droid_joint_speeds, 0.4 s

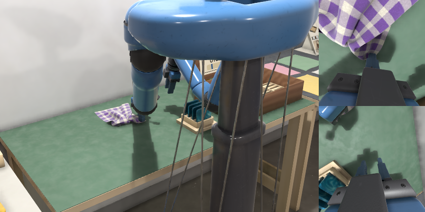R joints 4 18 108 1 -109 -75, 572 -243 926, 29 0 -96, 91 -31 28, 34. L joints -30 35 61 0 -96 43, 562 -66 814, 0 0 -100, 23 -97 0, 0. Torso joints 654. Base. Camera -880 863 1678, 74 -53 -42, -59 -81 -1

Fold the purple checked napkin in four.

[0.00, 0.00, 0.01, 0.00, 0.00, 0.00, 0.64, 0.00, 0.00, 0.07, 0.00, -0.06, 0.00, 0.93, 0.000, 0.000, 0.000, 0.000]
